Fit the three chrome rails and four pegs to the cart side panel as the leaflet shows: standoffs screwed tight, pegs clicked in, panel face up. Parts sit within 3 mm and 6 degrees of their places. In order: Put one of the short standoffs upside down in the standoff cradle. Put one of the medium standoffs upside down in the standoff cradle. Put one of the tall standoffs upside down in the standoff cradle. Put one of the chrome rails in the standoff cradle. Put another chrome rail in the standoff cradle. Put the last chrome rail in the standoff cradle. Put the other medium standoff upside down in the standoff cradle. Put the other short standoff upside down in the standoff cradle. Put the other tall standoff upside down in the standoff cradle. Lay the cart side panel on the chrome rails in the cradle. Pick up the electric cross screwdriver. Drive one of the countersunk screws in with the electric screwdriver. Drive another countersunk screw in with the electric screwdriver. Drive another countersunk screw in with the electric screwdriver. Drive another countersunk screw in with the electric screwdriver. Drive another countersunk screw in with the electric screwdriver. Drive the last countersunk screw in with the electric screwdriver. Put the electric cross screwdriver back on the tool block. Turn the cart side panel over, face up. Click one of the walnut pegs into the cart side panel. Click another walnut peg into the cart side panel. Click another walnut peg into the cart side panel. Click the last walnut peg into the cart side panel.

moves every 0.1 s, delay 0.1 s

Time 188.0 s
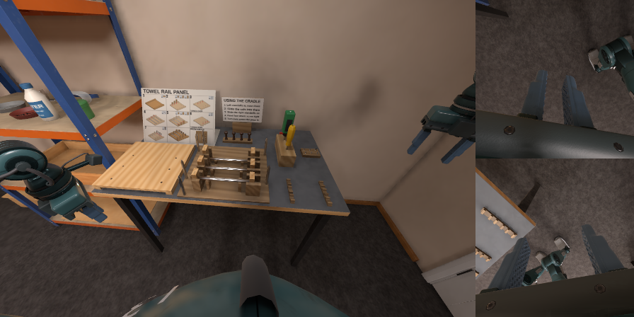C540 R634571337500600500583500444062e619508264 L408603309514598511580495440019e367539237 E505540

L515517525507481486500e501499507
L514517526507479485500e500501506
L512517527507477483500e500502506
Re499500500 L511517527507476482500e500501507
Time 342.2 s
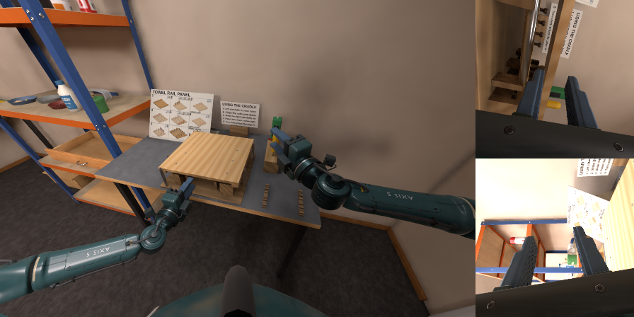C538 R524566354464491593516597515044e615565279 L457609353525500597500400500026e385582261 E500538

R471544488501514503500e454547520
R472546488499517506500e446548517
R472546488497520507500e439549510
R472546487496521508500e434547502
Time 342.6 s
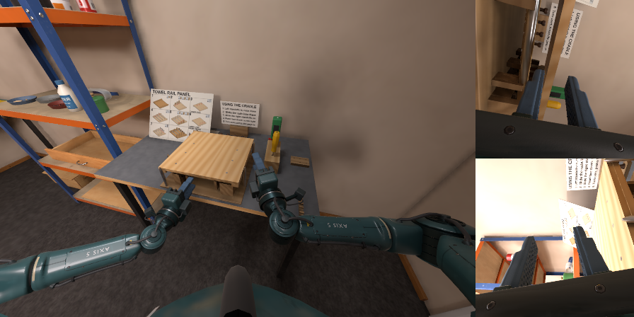C538 R512586349488490599512599511044e593585285 L457609353525500597500400500026e385582261 E500538

R473546487495521509500e433542495
R474546487495520508500e435535490
R475543489495518507500e439527486
R480534494496513505500e453516488
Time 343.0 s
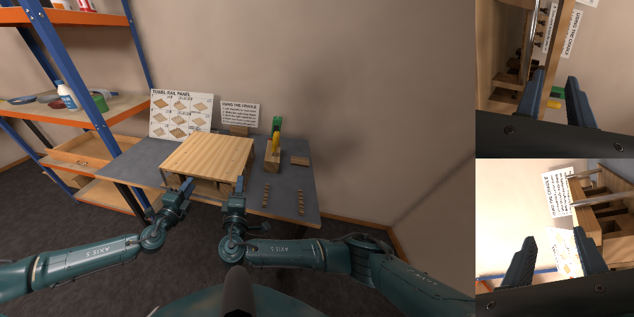C538 R501605343517497598503600503044e566600281 L457609353525500597500400500026e385582261 E500538

R487524501497508503500
R493514504
R497506502
hold
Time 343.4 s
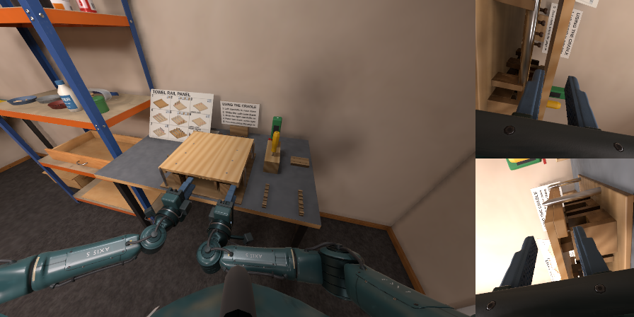C538 R497612344525500597500600500044e557603279 L457609353525500597500400500026e385582261 E500538

hold
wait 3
R499500501
hold
hold
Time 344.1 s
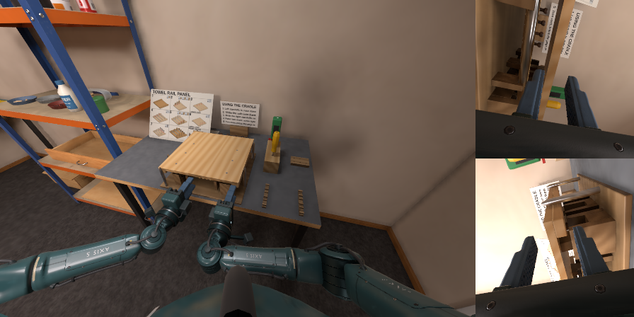C538 R497612344524500597500600500044e557603279 L457609353525500597500400500026e385582261 E500538

hold
R504500510500501500500 L501502511
R507501519 L503503522500499501500
R508501527 L506502530
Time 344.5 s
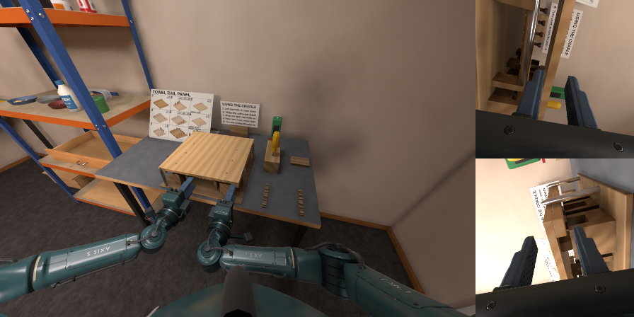C538 R498612347525500597500600500044e558602280 L457610356524500597500400500026e387583263 E500538

R508501529500500499500 L508502532
R509500532 L508501535
R509500532 L509500536e519502523
R508500531 L509500534
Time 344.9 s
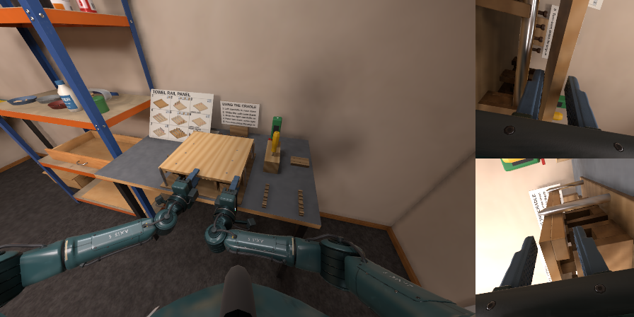C538 R502612359525500597501600500044e558599284 L460610370524500597501400500026e395586271 E500538

R506500525 L508500529
R503500515 L505500521
R501500505 L503500513
L501500506
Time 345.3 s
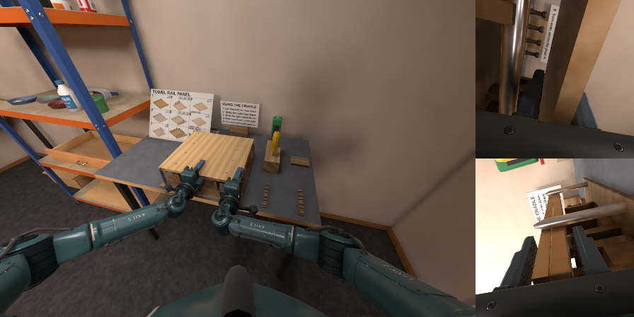C538 R504612368525500597501600500044e557597286 L463610381524500597500400500026e400586277 E500538

hold
L500500500
R500500500500500500460 L500501500500500500474
R500500500500500500460
